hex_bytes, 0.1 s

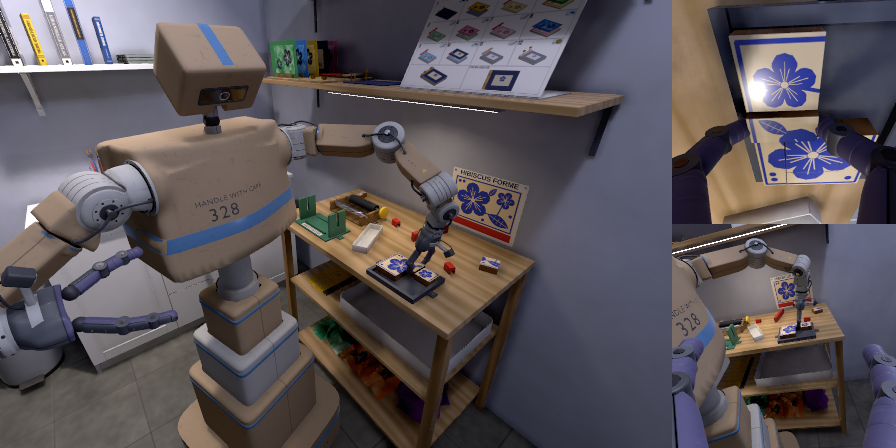R -284 299 384, 73 7 68, 64 24 -72, 126, tips 0 -74 146, 0 74 147. L 252 597 842, -15 97 19, -78 0 -63, 48, tips 0 32 145, 0 -33 146. Base. Camera 634, 0 46 89, 100 1 0

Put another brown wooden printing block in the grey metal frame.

800800800800800800000800800800800800800804804812800800800BC9800800800800800800800800800
